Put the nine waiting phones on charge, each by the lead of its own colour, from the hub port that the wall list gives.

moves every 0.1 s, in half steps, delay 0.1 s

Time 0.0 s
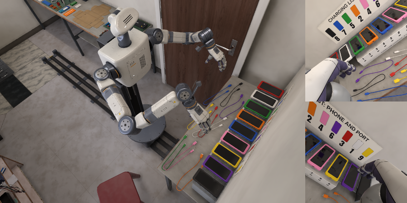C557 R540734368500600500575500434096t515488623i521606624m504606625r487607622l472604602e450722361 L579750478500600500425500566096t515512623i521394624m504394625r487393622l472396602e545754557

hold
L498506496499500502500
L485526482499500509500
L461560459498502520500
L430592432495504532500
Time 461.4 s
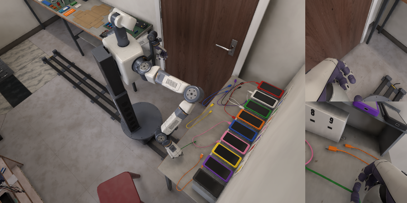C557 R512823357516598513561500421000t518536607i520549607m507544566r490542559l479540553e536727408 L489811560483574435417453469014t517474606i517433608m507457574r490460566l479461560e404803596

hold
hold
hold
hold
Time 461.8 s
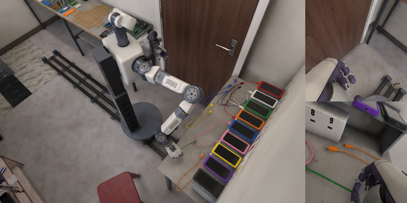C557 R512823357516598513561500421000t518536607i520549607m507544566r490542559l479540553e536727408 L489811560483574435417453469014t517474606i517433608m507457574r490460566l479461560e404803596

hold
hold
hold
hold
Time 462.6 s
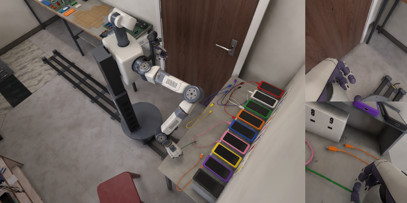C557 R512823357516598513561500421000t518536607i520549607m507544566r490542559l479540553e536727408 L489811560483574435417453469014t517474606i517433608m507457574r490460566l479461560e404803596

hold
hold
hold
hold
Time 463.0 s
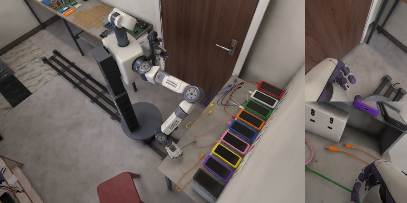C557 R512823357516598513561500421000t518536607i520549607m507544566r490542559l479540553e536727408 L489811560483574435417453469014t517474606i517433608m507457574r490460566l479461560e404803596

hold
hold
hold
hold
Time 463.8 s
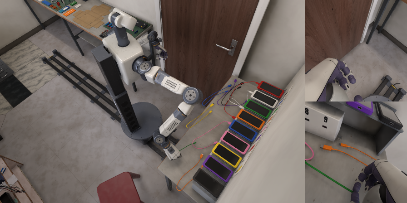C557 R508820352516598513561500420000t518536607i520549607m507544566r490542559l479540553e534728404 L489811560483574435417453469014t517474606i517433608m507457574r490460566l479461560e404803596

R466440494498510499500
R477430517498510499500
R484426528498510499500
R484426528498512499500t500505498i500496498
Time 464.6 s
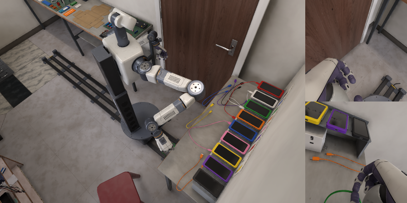C557 R499793358519598508548498412000t519536607i522548607m507544565r490542558l478541553e540726413 L489811560483574435417453469014t517474606i517433608m507457574r490460566l479461560e404803596

R489426524497512498500t499508496r500501498
R492424518495512497500m500501499
R498424515491514495500
R502424513489514496500
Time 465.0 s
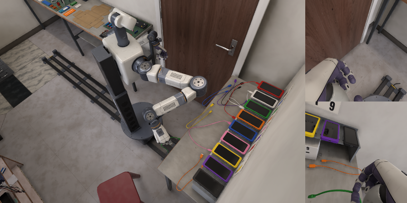C557 R497777362521598503540494408000t517536607i520549608m507545563r490543556l478541551e544726419 L489811560483574435417453469014t517474606i517433608m507457574r490460566l479461560e404803596

R506422510489514496500
R508420509487514495500
R512422507486516497500
R515422506486516497500
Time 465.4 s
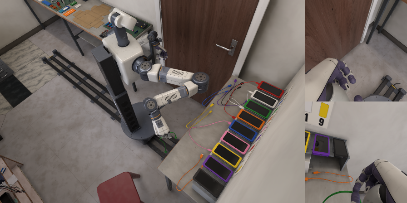C557 R498761364524597491529484406000t517536607i520549608m507545563r490543556l478541551e547725426 L489811560483574435417453469014t517474606i517433608m507457574r490460566l479461560e404803596

R523422504486516497500
R530426501487516495500
R542442499489520496500i501493495
R550462497492522498500t501506497i501495496
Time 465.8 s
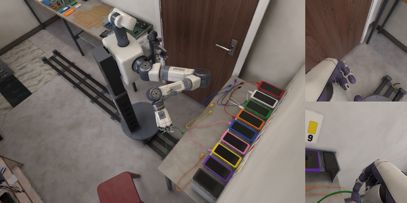C557 R503745364525595479517474405000t517536607i520549608m507545563r490543556l478541551e550727435 L489811560483574435417453469014t517474606i517433608m507457574r490460566l479461560e404803596

R556482495496522500500t501505498i501496497m500499501
R557494493497522501500t500504498i500496498m500499502r500499501l500500501
R556500491500520500500m500499503r500499502
R553500491500520500500l501499502
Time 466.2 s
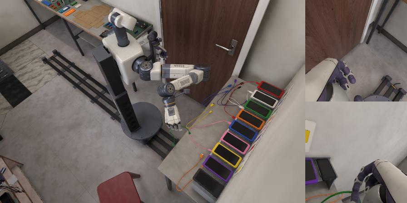C557 R515741363521594472502471404000t518536607i520549608m507544564r490543557l478541552e553732452 L489811560483574435417453469014t517474606i517433608m507457574r490460566l479461560e404803596

R549500491500516500500m500500502
R542500494500512500500r500500501
R533500496500508500500
R523500497
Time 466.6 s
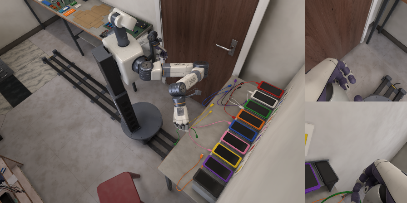C557 R525741361518594470491472405000t517536607i519549608m507544566r490542559l479540553e553738462 L489811560483574435417453469014t517474606i517433608m507457574r490460566l479461560e404803596

R515500497
R511500497
hold
hold
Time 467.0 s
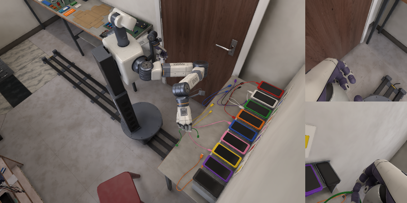C557 R527741361518594470491472405000t517536607i519549608m507544566r490542559l479540553e553738463 L489811560483574435417453469014t517474606i517433608m507457574r490460566l479461560e404803596

hold
hold
R500500500
hold
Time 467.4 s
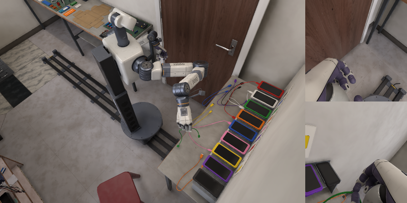C557 R527741361518594470491472405000t517536607i519549608m507544566r490542559l479540553e553738463 L489811560483574435417453469014t517474606i517433608m507457574r490460566l479461560e404803596

hold
hold
hold
hold
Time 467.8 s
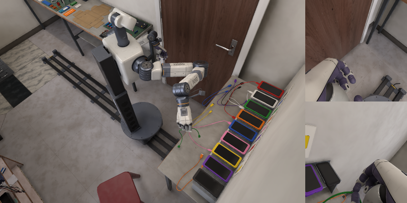C557 R527741361518594470491472405000t517536607i519549608m507544566r490542559l479540553e553739463 L489811560483574435417453469014t517474606i517433608m507457574r490460566l479461560e404803596

hold
hold
hold
hold
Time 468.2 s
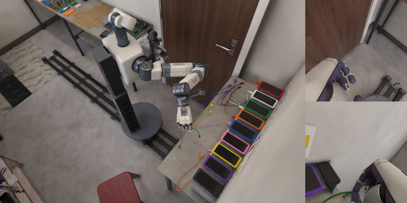C557 R527741361518594470491472405000t517536607i519549608m507544566r490542559l479540553e553739463 L489811560483574435417453469014t517474606i517433608m507457574r490460566l479461560e404803596

hold
hold
hold
hold
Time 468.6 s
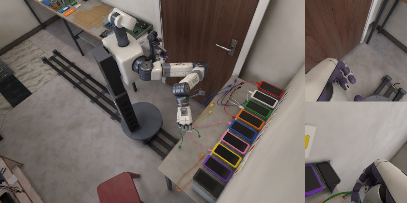C557 R527741361518594470491472405000t517536607i519549608m507544566r490542559l479540553e553739463 L489811560483574435417453469014t517474606i517433608m507457574r490460566l479461560e404803596

hold
hold
R491516476503494499500
R483530453507486500500
R477542436509482501500i501496497
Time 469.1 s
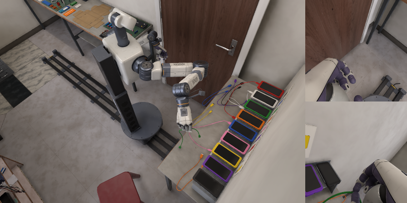C557 R527742359518594471492472404000t517536607i519549608m507544566r490542559l479540553e553738461 L489811560483574435417453469014t517474606i517433608m507457574r490460566l479461560e404803596

R476546433509480501500
R475550439509478501500
R474556448509474501500t501505498i501495497
R474564457512472500500t501506497i501495496m500500499r500500499l500501499
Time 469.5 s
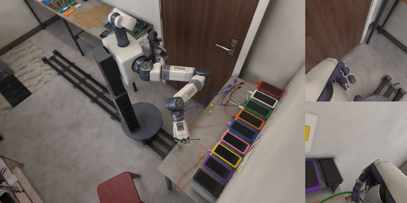C557 R522752346521596481506479402000t517536607i520549608m507544567r490542559l479540553e552733444 L489811560483574435417453469014t517474606i517433608m507457574r490460566l479461560e404803596

R476570465513470501500t501507497i501494496m500500498r500500498
R482574478512468503500t500506497i500495496m500500497r500501498l500501498
R491576495511466504500i501494496r500501498
R504574514511468504500t501507496m500501498
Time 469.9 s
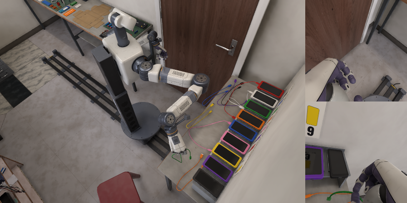C557 R518766339523597494527488405000t517536607i519549608m507544565r490542558l478541552e547731427 L489811560483574435417453469014t517474606i517433608m507457574r490460566l479461560e404803596

R514572529510470503500t501506497
R518568538509470505500i501495496
R521564540507472504500t501504498i501496497m500500501
R520558537507476504500m500499502r500499501l501499501
